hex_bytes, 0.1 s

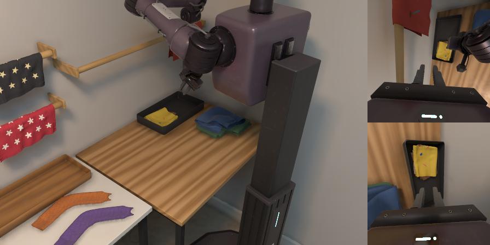R 19 816 1558, -38 86 34, -68 -51 52, 21. L -30 569 1495, -33 84 43, 67 53 -52, 21. Base. Camera 1822, 1 54 84, 100 -3 0

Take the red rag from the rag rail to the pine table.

8088077ED800800800CFA8BF7817988197FC808CFA800800800
